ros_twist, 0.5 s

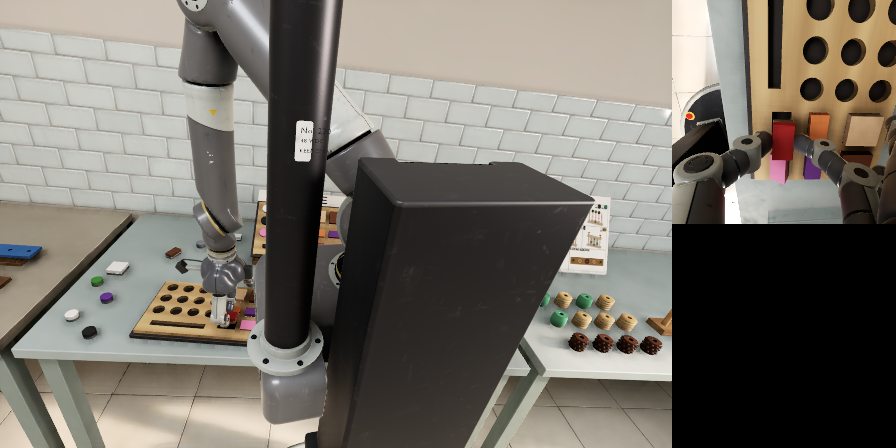R 317 244 65, 5 -2 -100, 97 -25 5, 21, tips 0 -24 176, 30 111 168, 0 20 178, -30 111 168. Base. Camera -347 206 689, 84 -27 -48, -24 -96 11

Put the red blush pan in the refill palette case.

twist: {linear: {x: -0.003, y: 0.005, z: -0.008}, angular: {x: 0.01, y: 0.00, z: 0.02}}
gripper: {position: 0.006}
thumb: {thumb_x: 0.000, thumb_y: 0.000, thumb_z: 0.000}
index: {index_x: 0.000, index_y: 0.000, index_z: 0.000}
middle: {middle_x: 0.000, middle_y: 0.000, middle_z: 0.000}
ring: {ring_x: 0.000, ring_y: 0.000, ring_z: 0.000}
cmd_vel: {linear: {x: 0.000, y: 0.000}, angular: {z: 0.000}}
